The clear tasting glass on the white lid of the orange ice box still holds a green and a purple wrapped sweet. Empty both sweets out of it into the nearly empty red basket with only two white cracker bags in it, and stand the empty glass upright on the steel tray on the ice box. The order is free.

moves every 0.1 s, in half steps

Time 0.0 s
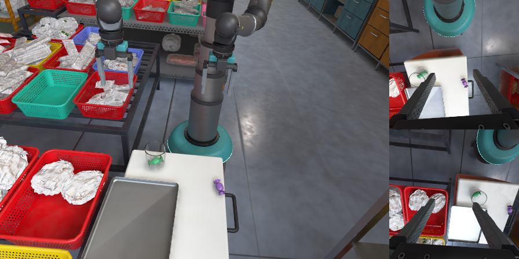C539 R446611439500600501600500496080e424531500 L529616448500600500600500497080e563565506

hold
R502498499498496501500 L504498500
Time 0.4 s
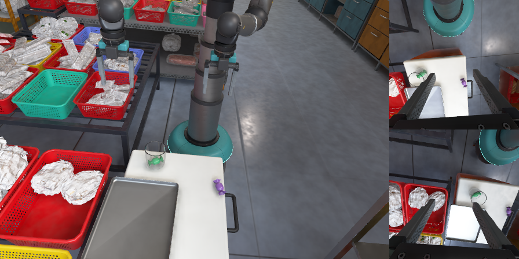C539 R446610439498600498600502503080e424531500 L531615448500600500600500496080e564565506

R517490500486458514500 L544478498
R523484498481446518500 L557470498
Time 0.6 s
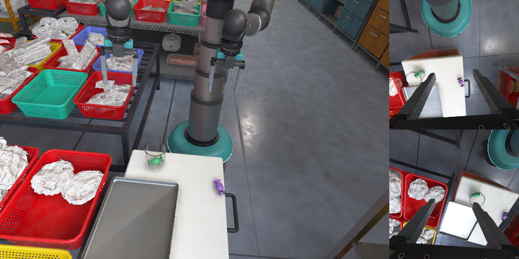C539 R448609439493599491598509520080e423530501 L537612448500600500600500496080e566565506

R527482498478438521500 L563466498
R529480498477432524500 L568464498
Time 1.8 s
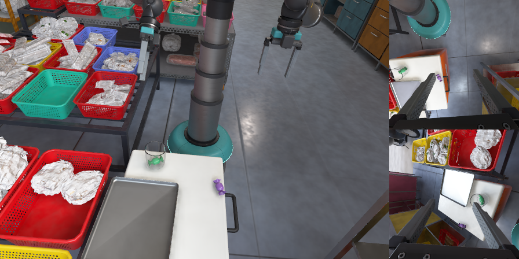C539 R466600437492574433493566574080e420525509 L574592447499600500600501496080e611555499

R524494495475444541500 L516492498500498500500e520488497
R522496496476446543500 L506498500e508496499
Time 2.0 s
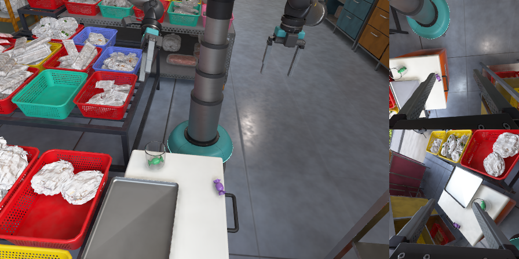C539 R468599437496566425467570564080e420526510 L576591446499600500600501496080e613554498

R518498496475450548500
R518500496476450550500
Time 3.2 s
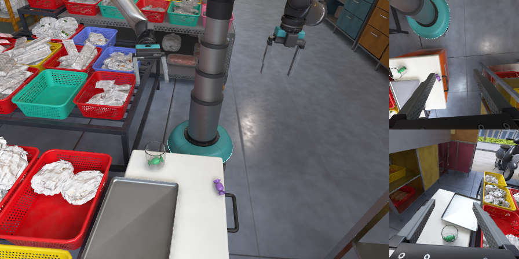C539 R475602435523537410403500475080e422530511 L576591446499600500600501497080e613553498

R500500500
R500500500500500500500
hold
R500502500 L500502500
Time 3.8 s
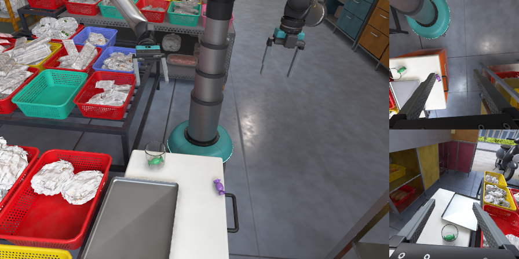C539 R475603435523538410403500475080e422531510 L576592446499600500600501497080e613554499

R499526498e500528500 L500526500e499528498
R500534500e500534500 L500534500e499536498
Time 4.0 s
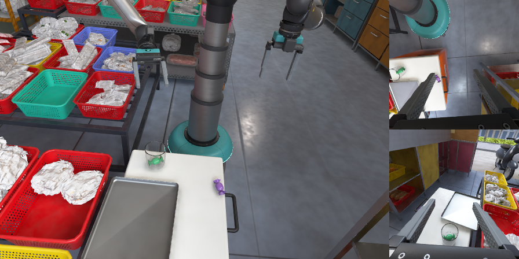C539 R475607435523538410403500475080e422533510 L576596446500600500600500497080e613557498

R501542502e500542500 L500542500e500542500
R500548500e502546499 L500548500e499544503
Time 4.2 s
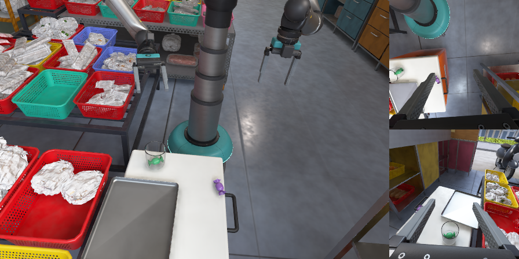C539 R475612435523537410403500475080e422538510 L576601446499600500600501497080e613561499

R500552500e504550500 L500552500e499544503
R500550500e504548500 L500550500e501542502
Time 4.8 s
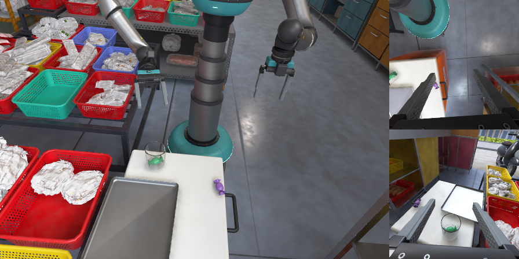C539 R475626435523537410403500475080e423553510 L576615446499600500600501497080e613576499

R500540500e500540500 L500540500e499542498
R500540500e500542500 L500542500e499542498
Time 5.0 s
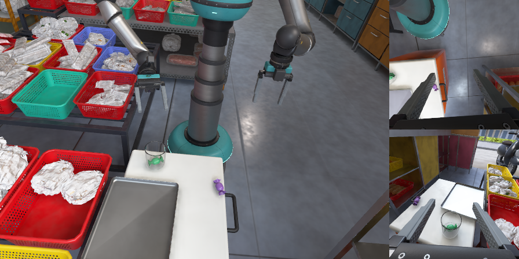C539 R475630435523537410403500475080e422557510 L576620446500600500600500497080e613580499

R500544500e500544500 L500544500e500542500
R500542500e500542500 L500542500e500542500
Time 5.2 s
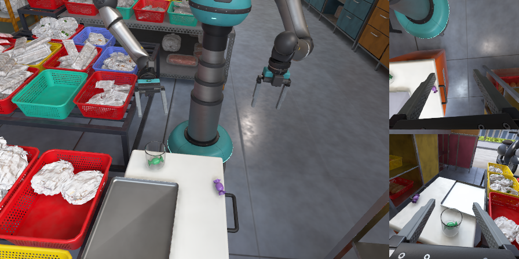C539 R475637435523537410403500475080e423562510 L576626446499600500600501497080e613585499

R500542500e500542500 L500542500e499542498
R500544500e500544500 L500544500e499544498
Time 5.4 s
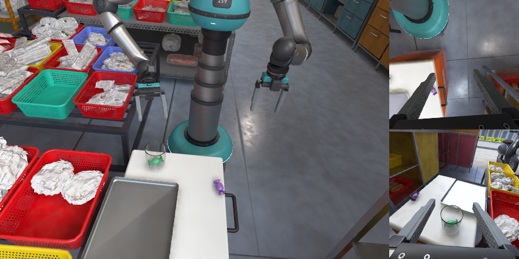C539 R475641435523537410403500475080e423567510 L576630446499600500600501497080e613589499

R500544500e500544500 L500544500e500544500
R500540500e500542500 L502540499e499542498
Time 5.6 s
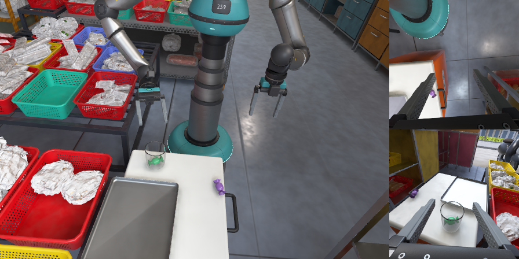C539 R475646435523537410403500475080e423572510 L576635446499600500600501497080e613594499

R500540500e500540500 L500538500e499542498
R500544500e502544499 L500542500e500542500
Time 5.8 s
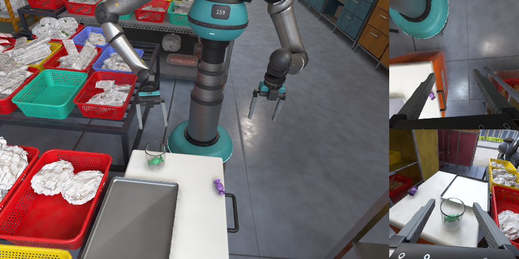C539 R475649435523537410403500475080e422576510 L576638446499600500600501497080e613599499

R500544500e500544500 L500544500e500542500
R500542500e500542500 L500544500e500542500
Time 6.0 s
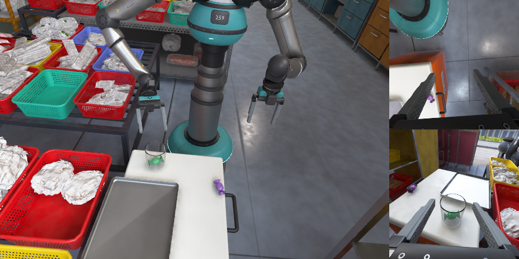C539 R475654435523537410403500475080e423581510 L576643446499600500600501497080e613603499

R500542500e500542500 L500542500e499542498
R500542500e500542500 L500542500e499542498
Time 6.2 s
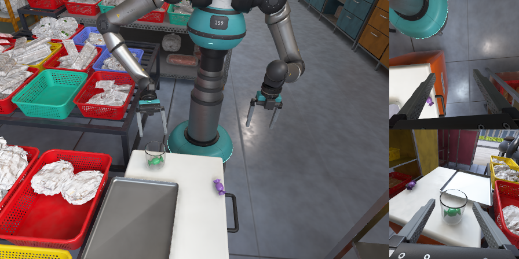C539 R475660435523537410403500475080e423585510 L576649446499600500600501497080e613608499

R500540500e500542500 L500540500e499542498
R500540500e500540500 L500540500e499542498
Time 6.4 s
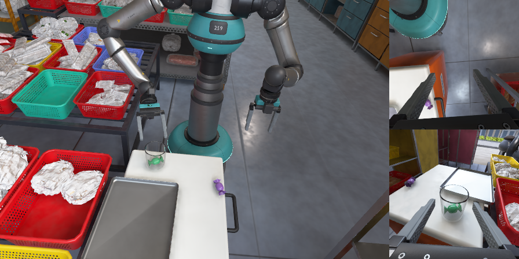C539 R475664435523537410403500475080e423590510 L576653446499600500600501497080e613613499

R498538501e497538499 L500538500e499542498
R500532500e496534500 L500532500e499542496
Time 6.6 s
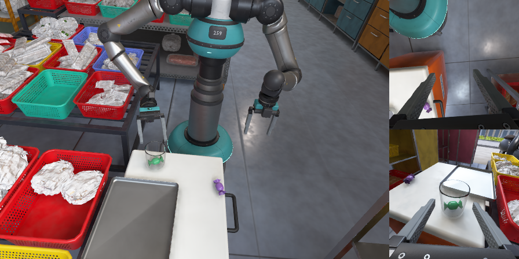C539 R475668435523537410403500475080e422594510 L576657446499600500600501497080e613617499

R500522500e496526501 L500522500e499532496
R500512500e498516501 L500512500e499516496
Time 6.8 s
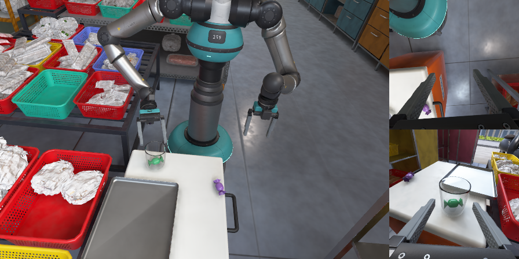C539 R475670435523537410403500475080e422597510 L576659446499600500600501497080e613621499

hold
hold
hold
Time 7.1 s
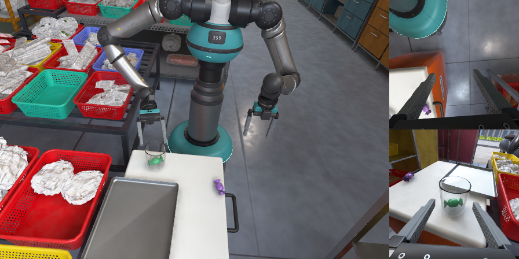C539 R475670435523537410403500475080e422598510 L576659446499600500600501497080e613622498

hold
Re497504499 Le500508496
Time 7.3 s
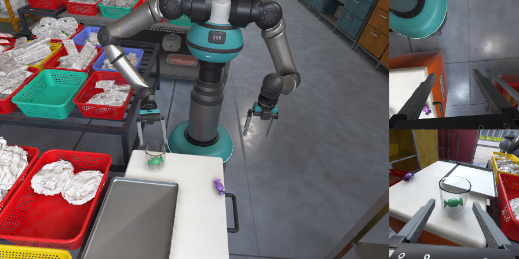C539 R475670435523537410403500475080e422598510 L576659446499600500600500497080e613622498

R500500500e494506500 L500500500e508510488
Re490508502 Le518508480
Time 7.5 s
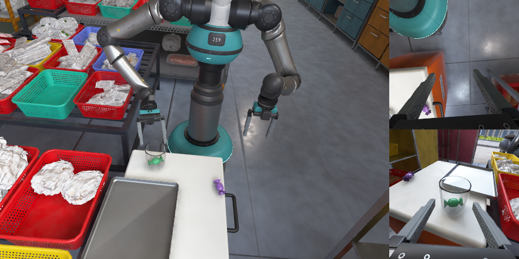C539 R475670435523537410403500475080e421599510 L576659446499600500600501497080e614623497

Re490508502 Le527504475
Re487512500 L500498500e532504471
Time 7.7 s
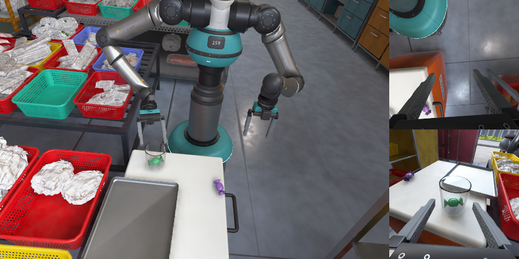C539 R475670435523538410403500475080e420600511 L576659446500600500600500497080e617623495

Re487512500 Le531504469
Re487512500 Le529504468
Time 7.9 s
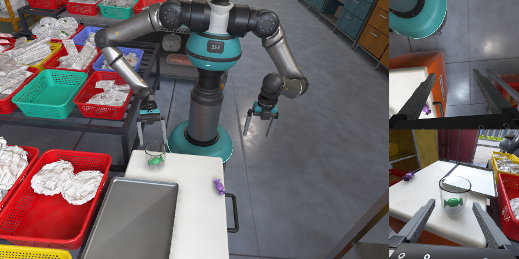C539 R475670435523538410403500475080e418601511 L576659446500600500600500497080e620624492

Re487512500 Le525504471
Re490512502 Le520504473
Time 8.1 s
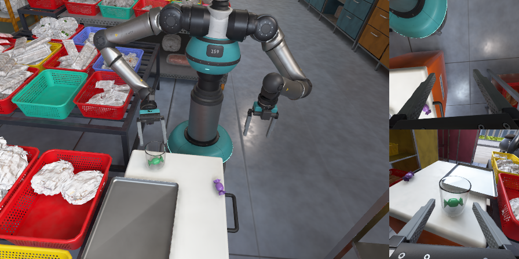C539 R475670435523538410403500475080e417602511 L576659446500600500600500497080e623624488

Re492510501 Le517504477
Re494510500 L500502500e514502482
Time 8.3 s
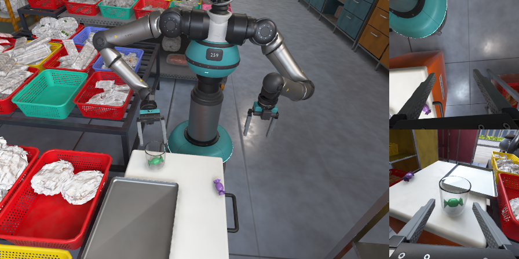C539 R475670435523538410403500475080e416603511 L576659446500600500600500496080e625625486

R498502501e496508500 Le510502486
Re498506501
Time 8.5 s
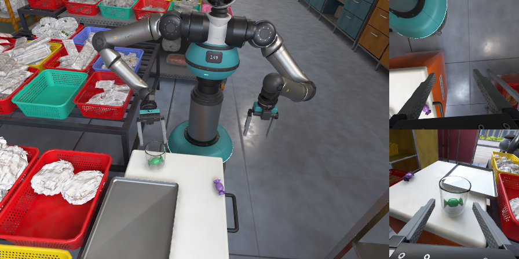C539 R475670435523538410403500475080e415604511 L576660446500600500600500496080e626625484

hold
hold
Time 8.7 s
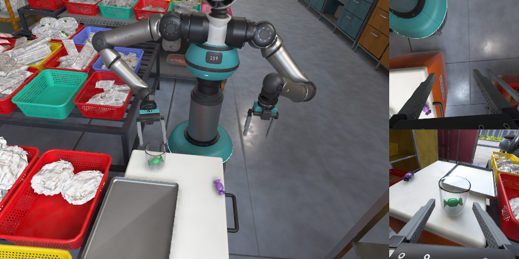C539 R475670435523538410403500475080e415604511 L576659447500600500600500496080e626625484

R503506492
R508514482
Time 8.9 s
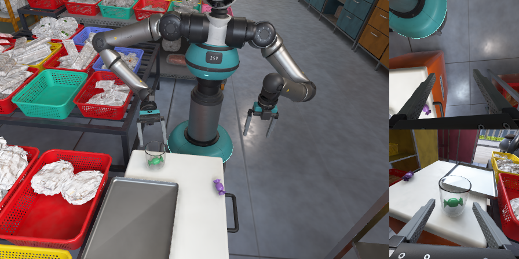C539 R476671434523538410403500475080e415605511 L576660446500600500600500496080e626625484

R510522470
R513526461500502500500
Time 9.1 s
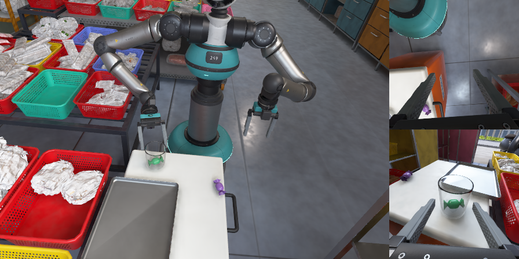C539 R477673431524537410403500475080e417608510 L576660446500600500600500496080e626625484

R514528452
R514524448
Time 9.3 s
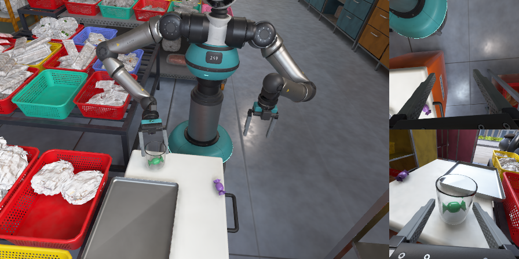C539 R479677425523537410403500476080e419613508 L576660446500600500600500496080e626625484

R511520451
R512518457
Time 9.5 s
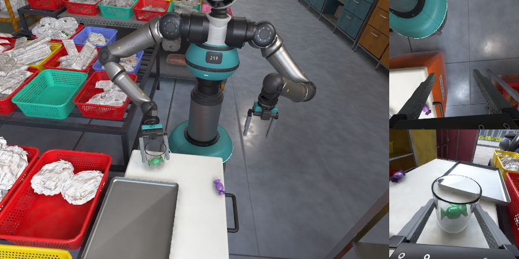C539 R480679420523537410403500476080e421616505 L576660446500600500600500496080e626625484

R508514469
R506508481
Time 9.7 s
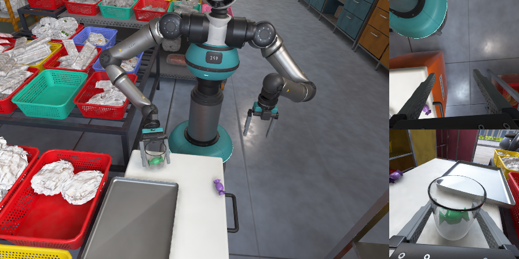C539 R480680416523537410403500476080e423619504 L576660446500600500600500496080e626625484

R503504492
hold
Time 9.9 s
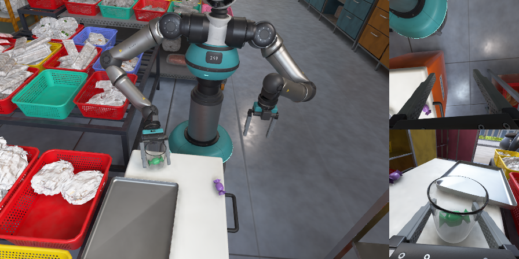C539 R481680416523537410403500476080e423620503 L576660446500600500600500496080e626625484

hold
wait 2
R500500500500500500486
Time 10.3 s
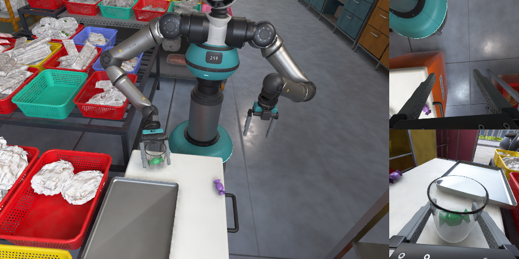C539 R481680416523537410403500476080e423620503 L576660446500600500600500496080e626625484

hold
hold
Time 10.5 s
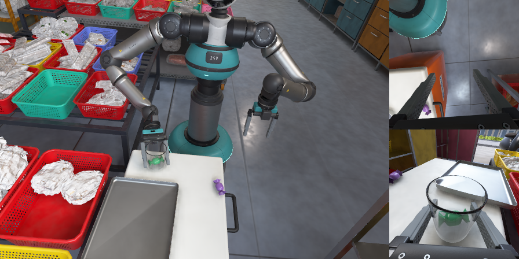C539 R481680416523537410403500476074e423620503 L576660446500600500600500496080e626625484

hold
R500498500
R497490499
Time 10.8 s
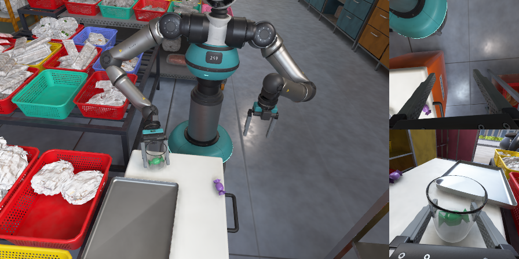C539 R481680416523538410403500476073e423619503 L576660446500600500600500496080e626625484

R494478496498500501490
R489460489
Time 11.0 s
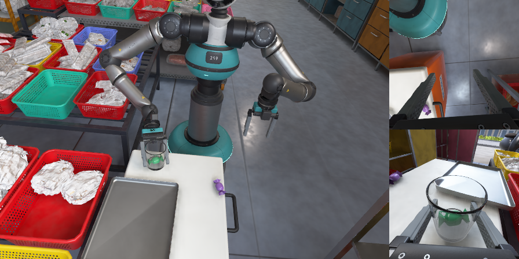C539 R480678416522537410403500476073e422618503 L576660446500600500600500496080e626625484

R483446483500500500500
R469444469501504497500
